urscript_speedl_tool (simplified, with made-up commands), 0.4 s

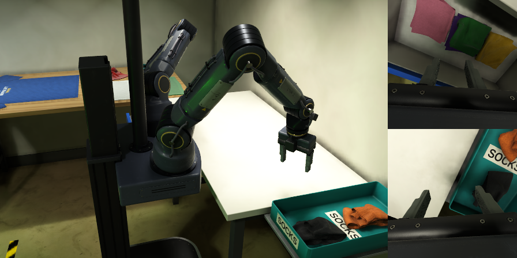R 346 605 974, 12 99 12, 72 -1 -70, 81. L -227 738 1669, 4 100 1, 60 -2 -80, 45. Base. Camera 1568, 0 44 90, 100 -1 0

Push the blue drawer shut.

right: speedl(in_tool([0.000, 0.000, 0.000, 0.00, 0.00, 0.00]), a=5)
right: rq_move(68)
left: speedl(in_tool([-0.078, -0.022, -0.022, -0.17, 0.03, -0.62]), a=5)
left: rq_move(162)
set_base([0.000, 0.000, 0.000])
